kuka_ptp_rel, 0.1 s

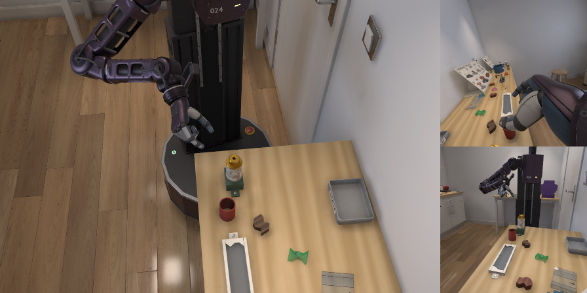R joints 2 53 -19 140 3 -62 113, 461 -180 240, 59 56 -58, 75 -65 14, 31, tips 13 10 104, 13 70 105, 5 37 63, -8 34 56, -18 33 51. Torso joints 734. Base. Camera 1114 -356 1146, -55 18 -81, 33 94 -1

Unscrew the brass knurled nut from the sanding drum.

PTP_REL {A1 3.54, A2 0.28, A3 -2.47, A4 -0.28, A5 2.71, A6 -2.17, A7 -3.55}
GRIP(31.3)
